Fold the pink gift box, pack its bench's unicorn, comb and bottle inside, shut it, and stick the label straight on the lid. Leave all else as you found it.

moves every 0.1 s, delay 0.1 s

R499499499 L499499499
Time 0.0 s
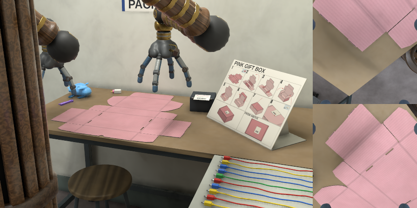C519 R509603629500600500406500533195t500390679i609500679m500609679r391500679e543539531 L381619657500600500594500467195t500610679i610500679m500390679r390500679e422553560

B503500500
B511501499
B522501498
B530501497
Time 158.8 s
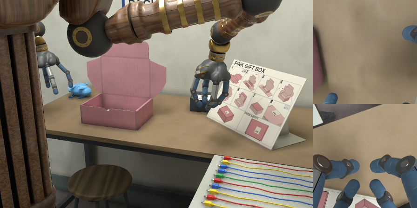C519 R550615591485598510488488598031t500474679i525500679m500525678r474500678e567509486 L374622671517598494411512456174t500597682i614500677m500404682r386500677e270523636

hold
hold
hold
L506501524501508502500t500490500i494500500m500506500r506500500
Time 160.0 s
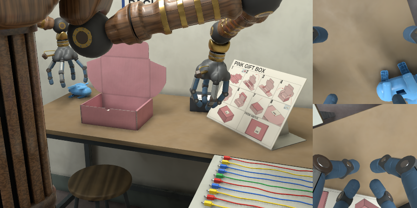C519 R550615591485598510488488598031t500474679i525500679m500525678r474500678e567509486 L384624718506600494400506508158t500590679i589500679m500412679r411500679e294527664

L514502560505519503500i499500500m500501500r502500500e542507527
L514501560505519503500t500499500i501500500m500499500r500501500e545506526
L513500555504518502500t500494500i496500500m500504500r504500500e544507523
L508500533503511502500t500497500i500500499m500500499r499500500e529507514
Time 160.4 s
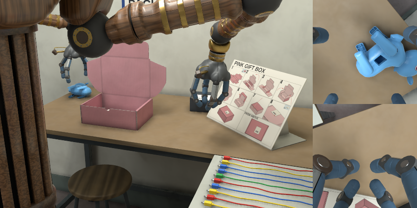C519 R550615591485598510488488598031t500474679i525500679m500525678r474500678e567509486 L390625745501600497407502536157t500590679i587500679m500413679r413500679e312530676

L502500511503504501500t500497500i497500500m500503500r504500500e511503505
Lt500501500i502500500m500497500r498500500e502501501
Lt500501500m500498500
L500501499t500501500
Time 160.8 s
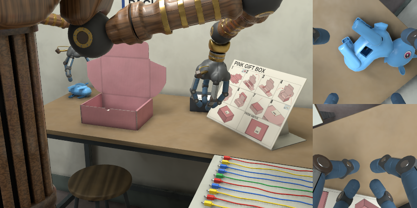C519 R550615591485598510488488598031t500474679i525500679m500525678r474500678e567509486 L391626751500600499410500543153t500587679i585500679m500414679r415500679e318531680

L500519500500501500500t500499500
L499537500500503500500t500499500
L499545499e507526502
L499541499e508522502
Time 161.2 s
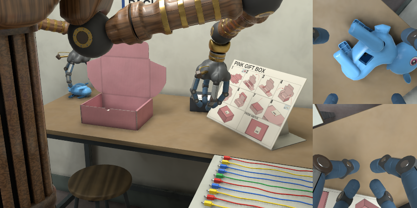C519 R550615591485598510488488598031t500474679i525500679m500525678r474500678e567509486 L391637751500600499411501545154t500587679i586500679m500413679r414500679e319537680

L499530499e509518503
L500520498
L500508499
hold
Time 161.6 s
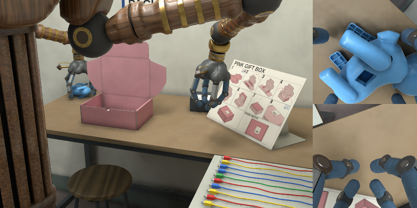C519 R550615591485598510488488598031t500474679i525500679m500525678r474500678e567509486 L391649751500600499411500545154t500587679i586500679m500413679r414500679e321545680

hold
Lt500497500i498500500m500503500r502500500
Lt500492500i492500500m500508500r508500500
Lt500488500i489500500m500512500r511500500
Li489500500m500512500r511500500
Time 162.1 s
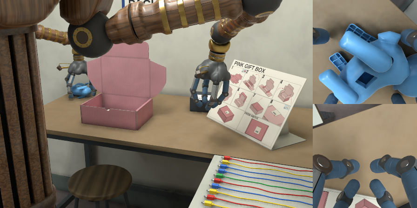C519 R550615591485598510488488598031t500474679i525500679m500525678r474500678e567509486 L391649751500600500411500545148t500583679i584500679m500416679r416500679e321545680

Lt500494500i488500500m500512500r512500500
Lt500496500i488500500m500512500r512500500
Lt500502500i488500500m499500500r512500500
Lt500507500i488500500m500498500r512500500
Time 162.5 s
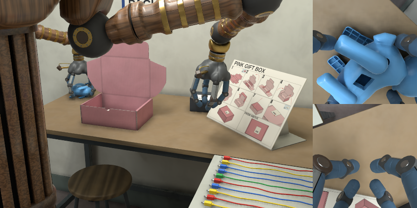C519 R550615591485598510488488598031t500474679i525500679m500525678r474500678e567509486 L391649751500600500411500545126t500575679i569500679m500429679r431500679e321545680

Li488500500r512500500
Li488500500r512500500
Li487500500r513500500
Li487500500r513500500
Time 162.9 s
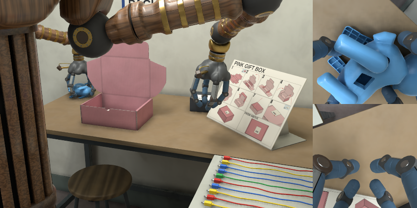C519 R550615591485598510488488598031t500474679i525500679m500525678r474500678e567509486 L391649751500600500411500545134t500581679i555500679m500427679r445500679e321545680

Li487500500r513500500
Lt500494500i496500499m500506500r504500499
Lt500486500i491500496m500516499r509500496
Lt500480498i484500492m500525496r516500492
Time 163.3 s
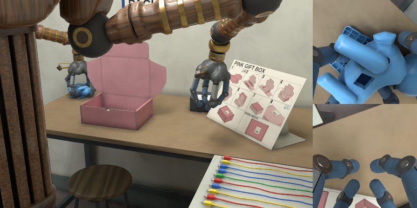C519 R550615591485598510488488598031t500474679i525500679m500525678r474500678e567509486 L391649751500600500411500545133t500580679i541500679m500428679r458500679e321545680

Lt500483498i483500493m500523496r516500493
L500499499i485500494
Lm501522496r513500495
hold
Lr513499495
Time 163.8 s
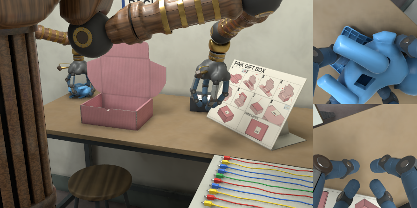C519 R550615591485598510488488598031t500474679i525500679m500525678r474500678e567509486 L391650751500600500411500545121t500573678i539500677m500433679r462500676e321545680

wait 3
Li486501495m502523496
L500498499
hold
hold
L500492499
L500483498
L499462497e498479501
L498445494501499500500m502523496r512499496e493467499
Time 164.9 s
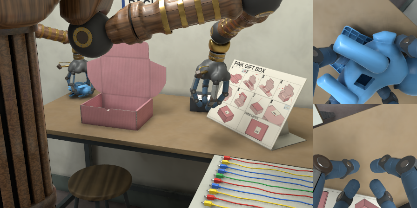C519 R550615591485598510488488598031t500474679i525500679m500525678r474500678e567509486 L391647751500600500411500545121t500573678i539500677m500433679r462500676e321544680

L496443478501495500500e483466493
L493455459500491500500e473470486
L489469446499489500500e467476481
L487480440499487500500e468481480
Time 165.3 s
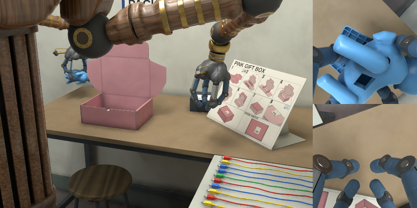C519 R550615591485598510488488598031t500474679i525500679m500525678r474500678e566510486 L389625742500600501408500538121t500573678i539500677m500433679r463500677e311529676

L487487437499486500500e470484479
L487487437499486500500e472483478
L487487437498486499500e473486477
L489487436498486499500e476484477
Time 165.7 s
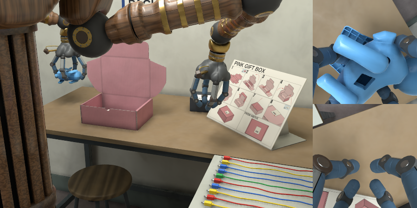C519 R550615591485598510488488598031t500474679i525500679m500525678r474500678e567509486 L384618715500600502402499519121t500573678i539500677m500433679r463500677e297520665

L494488436498485500500
L503489438499485500500i486500495m503523496r511498496
L522494446499484500500
L541500456498484500500e529500526
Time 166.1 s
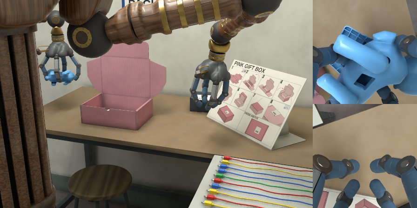C519 R550615591485598510488488598031t500474679i525500679m500525678r474500678e567510486 L383613688500600501400500496121t500573678i539500677m500433679r463500677e288513656

L554504466498485500500e548504539
L560505473499486500500e556508542
L561506475499486500500e560511540
L560505475499486499500e563511535
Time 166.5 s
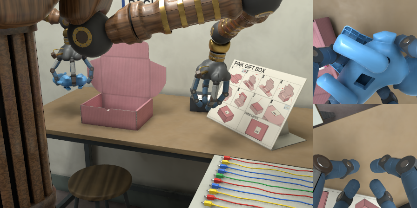C519 R550615591485598510488488598031t500474679i525500679m500525678r474500678e567509486 L404614673499600500404500473121t500573678i539500677m501433679r463499677e305514670

L559504475500486499500e566511530
L559505475500487499500e566514526
L559505476500487499500e567515521
L559505476500486499500e570512515
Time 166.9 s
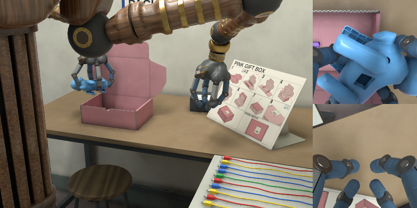C519 R550615591485598510488488598031t500474679i525500679m500525678r474500678e567509486 L431617663499600500412499453121t500573678i539500677m501433679r463499677e333519684

L559506476500486499500e570511510
L555505478500488499500
L533502486500493499500
L509500494
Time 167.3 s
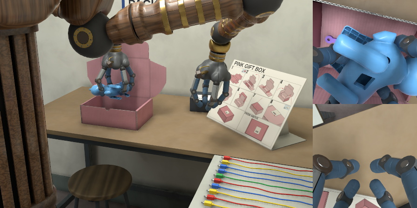C519 R550615591485598510488488598031t500474679i525500679m500525678r474500678e567509486 L457620654499600500423499436121t500573678i539500677m501433679r463499677e363523689

hold
hold
L498499501500500499500
hold
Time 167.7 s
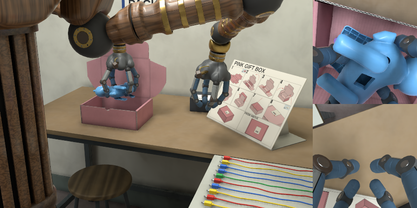C519 R550615591485598510488488598031t500474679i525500679m500525678r474500678e567509486 L459620653500600500424500435121t500573678i540500677m501433679r463499677e366524689

L500508503
L501523506
L501535507e507520501
L500539504i486499495m501523495r510498496
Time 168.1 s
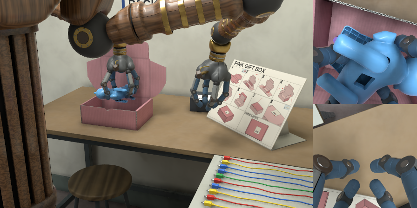C519 R550615591485598510488488598031t500474679i525500679m500525678r474500678e567509486 L460625654500600500424500434121t500573678i540500677m501433679r463499677e366528690

L499536501
L499532499
L499526499
L499520499e506513499
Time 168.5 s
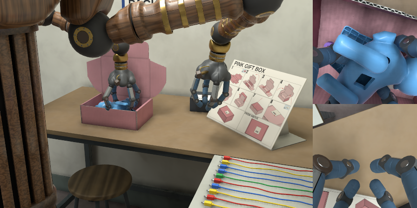C519 R550615591485598510488488598031t500474679i525500679m500525678r474500678e567509486 L460641655500600500424500434121t500573678i539499677m501432679r463499677e368538690

L499513499t500493500i493500498m501512499r505499499e506506499
Lt500501500i499500500m500501500r501500500
Li501500500m500499500r499500500
Lt500501500i502500500m500499500r499500499
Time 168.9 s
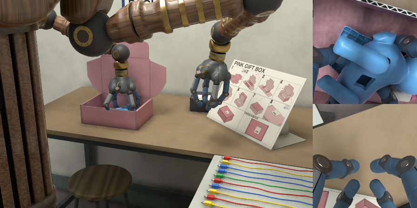C519 R550615591485598510488488598031t500474679i525500679m500525678r474500678e567509486 L460648655500600500424500435123t500574679i540499677m501432679r462499677e369541690

L499499500t500502500i502500500m500498500r498500499
Lt500503500i503500500m500498500r498500500
Lt500504500i510500501m500496500r489500501
Lt500502500i516500501m500498500r483500502
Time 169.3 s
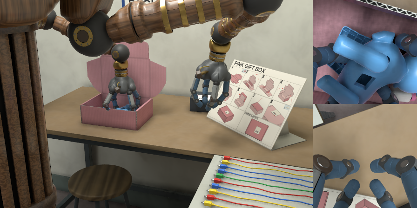C519 R550615591485598510488488598031t500474679i525500679m500525678r474500678e567509486 L460648655500600500424500434128t500576679i542499678m501429679r460499677e369541690

Lt500499500i520501501m499500500r479501502
Lt500497500i518501500m499503500r481501501
Lt500503500i517501500m500497500r481501500
Lt500508500i516500500m500492500r483500500
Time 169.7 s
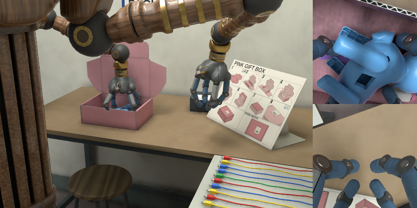C519 R550615591485598510488488598031t500474679i525500679m500525678r474500678e567509486 L460648655500600500424500434129t500577679i562500679m500428679r439500679e369541690

Lt500506500m500494500
Lt500501500
Lt500497500
Lt500496500
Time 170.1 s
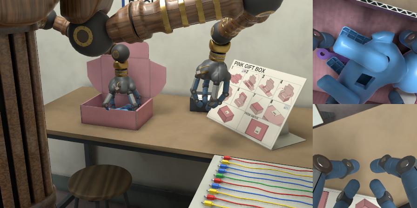C519 R550615591485598510488488598031t500474679i525500679m500525678r474500678e567509486 L460648655500600500424500434141t500583679i577500679m500422679r423500679e369541690

Lt500496500
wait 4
L498500500
hold
hold
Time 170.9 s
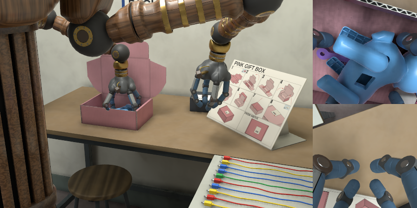C519 R550615591485598510488488598031t500474679i525500679m500525678r474500678e567509486 L460648655500600500424500434136t500578679i577500679m500422679r423500679e369541690

L499500500
hold
L499495500
L499472500
Re500502503 L498448499e495470501
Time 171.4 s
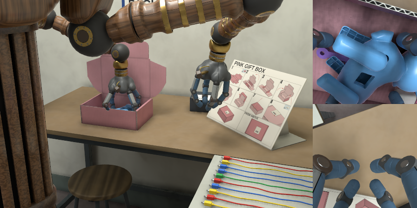C519 R550615591485598510488488598031t500474679i525500679m500525678r474500678e567509486 L460646655500600500424500434136t500578679i577500679m500422679r423500679e368541690

L497437495e494461500
L496441491e497464498
L497464493e498481499
L498488497e500497500
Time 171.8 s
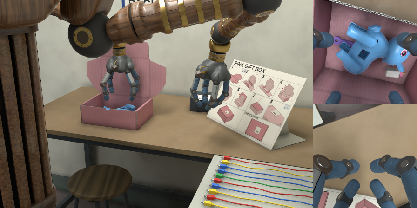C519 R550615591485598510488488598031t500474679i525500679m500525678r474500678e566509486 L459621653501600500425501434136t500578679i578500679m500422679r423500679e365526689

Le502500500
hold
hold
B499500501
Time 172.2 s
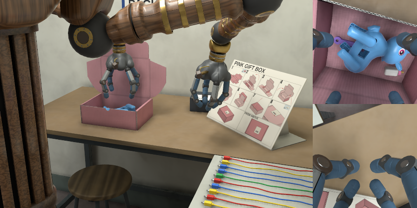C519 R550615591485598510488488598031t500474679i525500679m500525678r474500678e566509486 L459621653500600500424500434136t500578679i578500679m500422679r423500679e365524689

B493501509
B483503524
B471505541
B461506554
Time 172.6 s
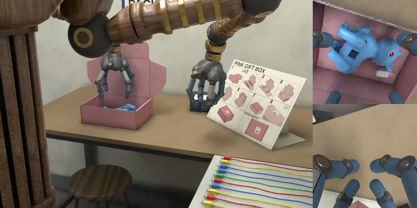C519 R544616595484598510483488598031t500474679i525500679m500525678r474500678e565509489 L450621653499600500428499431136t500578679i578500679m500422679r423500679e357524686

L495498499 B455506563
B453506565
B455506563
B461505555
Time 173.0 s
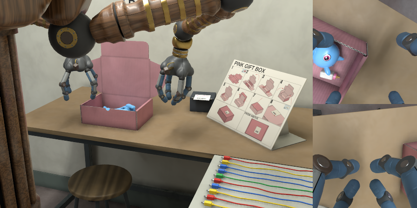C519 R512614607483598507465488593031t500474679i525500679m500525678r474500678e555509506 L409620646500600500442500418136t500578679i578500679m500422679r423500679e315524662

B470504543
B481503528
hold
hold
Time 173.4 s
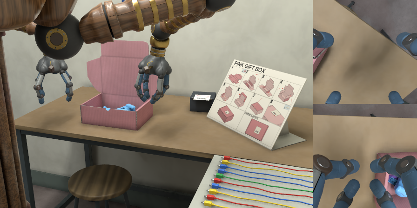C519 R494615611483598505454488588031t500474679i525500679m500525678r474500678e546509518 L387620638501600500452500412136t500578679i578500679m500422679r423500679e287524640

hold
hold
hold
hold
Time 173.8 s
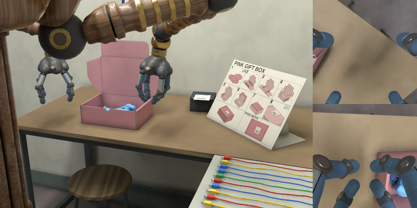C519 R495615612482598504454488588031t500474679i525500679m500525678r474500678e546509519 L388621639500600500452500412136t500578679i578500679m500422679r423500679e287524640

hold
hold
hold
hold
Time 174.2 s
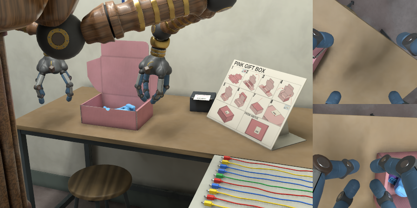C519 R494615611483598505454488588031t500474679i525500679m500525678r474500678e546509518 L388621638500600500452500412136t500578679i578500679m500422679r423500679e287524640

R503488505498506503500 L504499499500502500500t500497500i496500500m500503500r503500500
R506477511495511507500 L510499498500504500500t500491500i491500500m500509500r509500500
R508474514494513508500 L512499499500505500500t500488500i488500500m500512500r512500500
R508475515494513508500e498501510 L512499499500506500500t500488500i488500500m500512500r512500500
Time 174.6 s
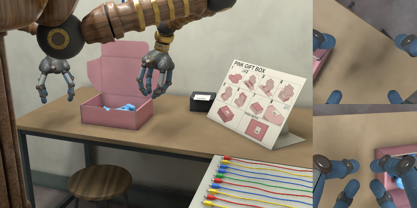C519 R496609615477597502465490593031t500474679i525500679m500525678r474500678e546509519 L391620638500600500448500414125t500572679i572500679m500428679r428500679e289524641

R507474515494513509500e498501510 L512499499500506500500t500488500i488500500m500512500r512500500
R507474514494513509500e498501511 L512499499501505500500t500489500i488500500m500512500r512500500
R508475514494513508500 L512499499501505499500t500488500i488500500m500512500r512500500
R508475514494513508500 L511499499500505499500t500488500i488500500m500512500r512500500
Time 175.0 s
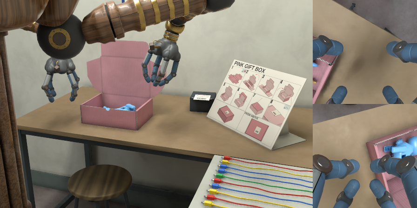C519 R500598621464593499485496599031t500474679i525500679m500525678r474500678e545509521 L397620639500600500441500419096t500557679i558500679m500442679r442500679e295525643

R507475514494514508500 L511499499500505500500t500488500i488500500m500512500r512500500
R507475514494514508500 L511499500500505500500t500488500i488500500m500512500r512500500
R507475514494513508500e496499513 L512499499500505500500t500488500i488500500m500512500r512500500
R506475514494513508500 L512499499500505500500t500488500i488500500m500512500r513500500
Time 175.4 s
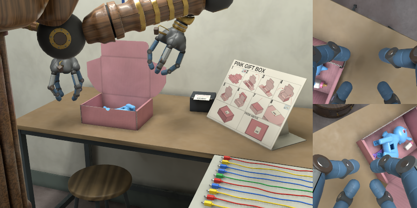C519 R503587628453588499506505600031t500474679i525500679m500525678r474500678e545509525 L402620639500600500435500424066t500542679i544500679m500456679r456500679e300526644

R504475515494513508500 L511499499500505500500t500488500i488500500m500512500r513500500e513501503
R503476516494513508500 L511499498500506499500t500490500i488500500m500513500r513500500e515499502
R501477518495514508500e499515514 L511499499501505499500t500497499i496500498m500505498r505500498e513501502
R498478519494514508500e499519515 L512499499501505500500t500493497i489500495m500511495r511500495e514504502
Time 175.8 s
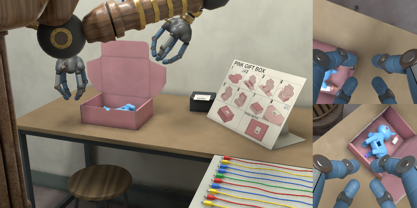C519 R505576635443582501525516595031t500474679i525500679m500525678r474500678e543508529 L408620638500600500429500430038t500528679i530500679m500470679r471500679e306525645

R494479520494513509500e498516517 L512499499500505500500t500498500i497500500m500503500r502500500e514503501
R491481521495513508500e498518517 L511500499500505500500t500496499i494500499m500506499r506500499
R488484521495512507500e497519517 L511499500500505500500t500493497i490500496m500511496r511500496
R486485521495511507500e496520518 L511499499500505499500t500502501i502500501m500498501r498500501
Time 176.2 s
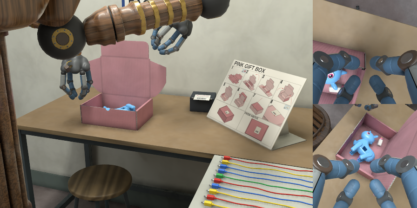C519 R502568645434575507541529587031t500474679i525500679m500525678r474500678e543515534 L413620639499600500424500435028t500524677i524500677m500477677r477500677e312526646

R485487521496511507500e496516518 L511499499500505499500t500499500i498500499m500502499r502500499
R483488522496511507500e495515518 L511499499500505500500t500505503i506500504m500493504r492500504
R483488521496511507500e495517518 L512499499500506500500
R482489521496510506500e494513517 L512499499500506500500
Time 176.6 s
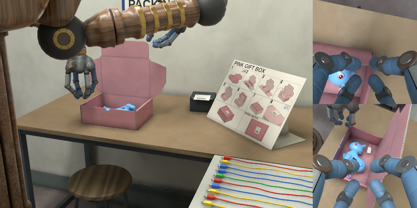C519 R496562655428568512551540576031t500474679i525500679m500525678r474500678e541521540 L419620639500600500419500442028t500524678i523500677m500477678r477500678e317527647

R483489521496510506500 L511499500501505500500
R481489521496510506500e493509517 L511499499501505499500
R480491521496510506500e493515517 L511499499500505499500
R479492520497510506500 L511499499500505500500
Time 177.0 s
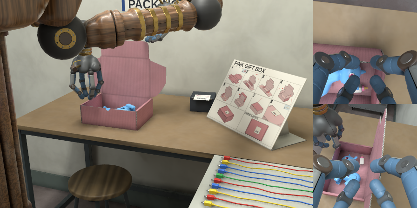C519 R488557664424563519557550565031t500474679i525500679m500525678r474500678e539525546 L425620639500600500414500449032t500526679i525500679m500475679r474500679e322527647

R478494520497509505500 L511501499500505500500
R477497518497507504500 L510503499500505500500
R475501515498505503500 L507506499
R474504513499504502500e493503512 L504509499501502499500
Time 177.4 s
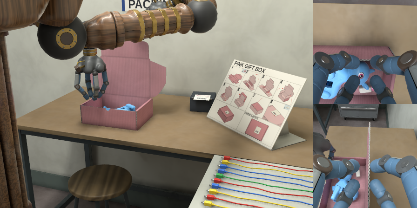C519 R479556673423558524561557555031t500474679i525500679m500525678r474500678e536527551 L430621639499600500411499455032t500526679i525500679m500475679r474500679e328528647

R473507511e493505511 L502511500
R474508508e493506512 L500511499
R483506504e495505508 L499507499500500500500
hold
